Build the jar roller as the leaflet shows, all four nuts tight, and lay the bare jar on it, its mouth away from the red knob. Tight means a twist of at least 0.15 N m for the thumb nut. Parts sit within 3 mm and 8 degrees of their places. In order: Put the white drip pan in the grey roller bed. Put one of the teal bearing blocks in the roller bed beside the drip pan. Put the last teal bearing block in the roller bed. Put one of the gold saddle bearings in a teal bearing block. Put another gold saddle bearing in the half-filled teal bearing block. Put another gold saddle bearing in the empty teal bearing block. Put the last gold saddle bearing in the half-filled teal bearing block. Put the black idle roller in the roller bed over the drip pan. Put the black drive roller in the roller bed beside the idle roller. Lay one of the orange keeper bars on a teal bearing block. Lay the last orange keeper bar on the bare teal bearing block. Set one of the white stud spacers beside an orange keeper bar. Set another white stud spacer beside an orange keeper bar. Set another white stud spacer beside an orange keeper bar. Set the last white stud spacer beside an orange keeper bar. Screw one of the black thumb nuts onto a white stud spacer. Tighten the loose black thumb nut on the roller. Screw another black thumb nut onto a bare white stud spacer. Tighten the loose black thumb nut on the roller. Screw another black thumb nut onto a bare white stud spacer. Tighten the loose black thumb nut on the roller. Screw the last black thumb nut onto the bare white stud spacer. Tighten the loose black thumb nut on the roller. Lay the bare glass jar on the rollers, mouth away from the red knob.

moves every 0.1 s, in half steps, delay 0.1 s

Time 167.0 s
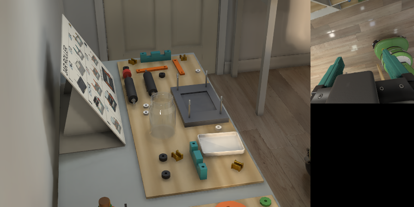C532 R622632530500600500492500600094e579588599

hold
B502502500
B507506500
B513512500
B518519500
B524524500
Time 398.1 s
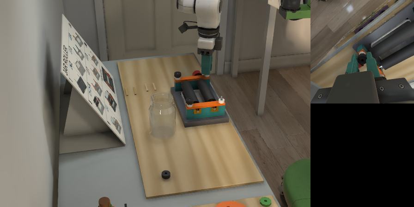C532 R541678578500600500462500407022e561615658

R502500498500606500500
R500500498500606500500
R500500498500608498500
R500500498500600500500
R500500498500564500500
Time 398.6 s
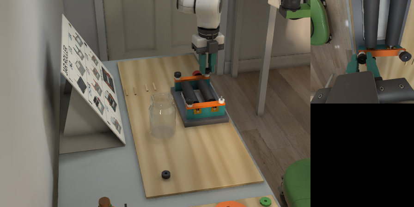C532 R541678578500600500402500479022e561614658

hold
R500500498500504500500
hold
hold
R500500500
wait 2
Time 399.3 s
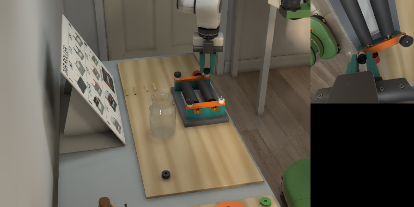C532 R541678578500600500400500507022e561614658

hold
R500500500500500500510
R500500500500500500507
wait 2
R500498498500484500500
R500500498500442500500
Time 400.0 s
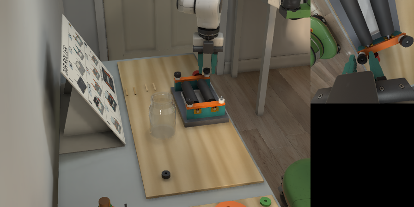C532 R541678578500600500400500507032e561614658

R500500498500404500500
R500500500500388500500
R500498500500384500500
R502500500500384500500
R502500500500386500500e500506498
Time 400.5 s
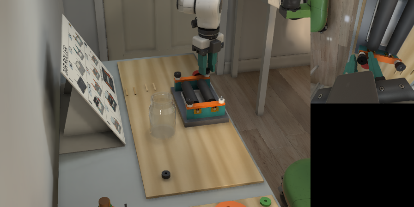C532 R541678578500600500424500435029e560614658

R500500500500386500500
R500498500500384500500
R500498500500384500500
R500500500500386500500
R500500500500386500500
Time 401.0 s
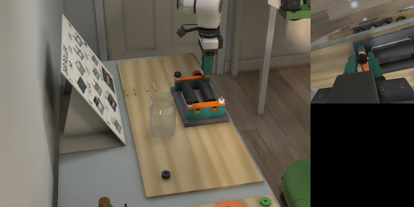C532 R541678578500600500518500402029e560614658

R500500500500386500500
R500500500500384500500
R500500500500384500500
R500498500500386500500
R500498500500386500500
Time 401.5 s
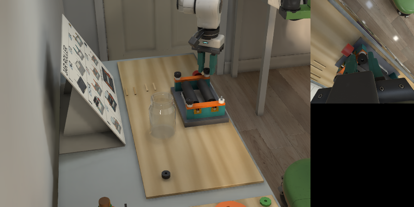C532 R541678578500600500594500465029e560614658

R500500500500386500500
R500500500500386500500
R500500500500384500500
R500500500500384500500e500506500
R502500500500386500500
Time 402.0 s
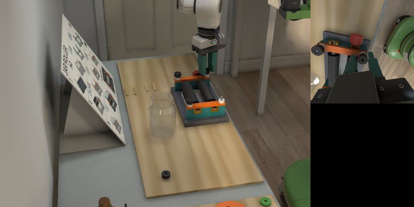C532 R541678578500600500578500563029e561613658

R502498500500386500500
R500498500500384500500
R500500500500384500500
R500500500500386500500
R500500500502386500500
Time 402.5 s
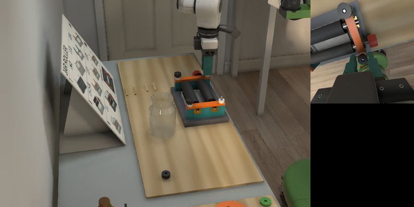C532 R541678578500600500485500599029e561614658

R500498500502386500500
R500500500500402500500e500504500
R500500500500444500500
R500500500500482500500
hold
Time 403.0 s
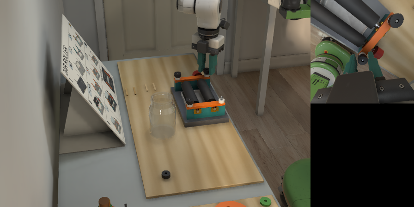C532 R541678578500600500416500554029e560614658

R500498500500500500485
hold
hold
hold
hold
R502500500
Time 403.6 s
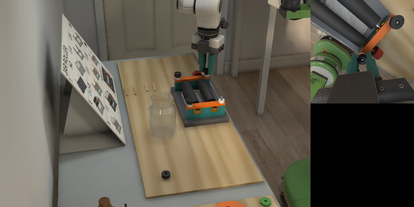C532 R541678578500600500415500553021e560614658

hold
R502500500500500500492
R502500500500518500500
R502500500500560500500
R502500500500596500500
R502500500500612500500e500506500
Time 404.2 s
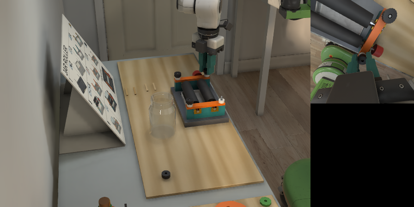C532 R541678578500600500432500574020e560614658

R502500500500616500500
R502500500500616500500
R502500500500616500500
R502500498500616500500
R502500498500616500500
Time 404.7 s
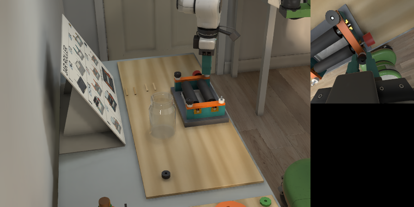C532 R541678578500600500528500596020e560614658

R502500498500616500500
R502500498500616500500
R502500498500616500500
R500500498500616500500e500508502
R500500498500616500500
